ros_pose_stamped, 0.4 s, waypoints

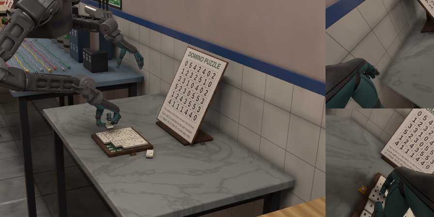R 280 -217 48, -1 0 -100, 84 54 -1, 11, tips 18 28 107, 18 64 108, 6 44 63, -10 42 57. L 295 352 155, 0 0 -100, -100 0 0, 96, tips 15 12 123, 21 -106 124, 4 -106 125, -13 -107 122. Camera 586 -1941 755, -5 94 -34, 100 6 2
right_pose: {position: {x: 0.2804, y: -0.2169, z: 0.0483}, orientation: {x: -0.478, y: -0.878, z: 0.002, w: 0.003}}
right_gripper: {position: 0.0108}
right_thumb: {thumb_x: 0.0182, thumb_y: 0.0284, thumb_z: 0.1066}
right_index: {index_x: 0.0175, index_y: 0.0640, index_z: 0.1081}
right_middle: {middle_x: 0.0064, middle_y: 0.0445, middle_z: 0.0635}
right_ring: {ring_x: -0.0099, ring_y: 0.0419, ring_z: 0.0566}
left_pose: {position: {x: 0.2952, y: 0.3521, z: 0.1547}, orientation: {x: 0.707, y: -0.707, z: 0.001, w: 0.000}}
left_gripper: {position: 0.0960}
left_thumb: {thumb_x: 0.0150, thumb_y: 0.0120, thumb_z: 0.1231}
left_index: {index_x: 0.0211, index_y: -0.1057, index_z: 0.1242}
left_middle: {middle_x: 0.0040, middle_y: -0.1062, middle_z: 0.1253}
left_ring: {ring_x: -0.0126, ring_y: -0.1069, ring_z: 0.1215}

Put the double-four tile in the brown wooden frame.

right_pose: {position: {x: 0.3013, y: -0.3124, z: 0.0422}, orientation: {x: -0.496, y: -0.869, z: 0.004, w: 0.003}}
right_gripper: {position: 0.0000}
right_thumb: {thumb_x: 0.0172, thumb_y: 0.0334, thumb_z: 0.1046}
right_index: {index_x: 0.0186, index_y: 0.0558, index_z: 0.1047}
right_middle: {middle_x: 0.0064, middle_y: 0.0447, middle_z: 0.0634}
right_ring: {ring_x: -0.0099, ring_y: 0.0429, ring_z: 0.0556}
left_pose: {position: {x: 0.2951, y: 0.3522, z: 0.1547}, orientation: {x: 0.708, y: -0.706, z: 0.000, w: 0.000}}
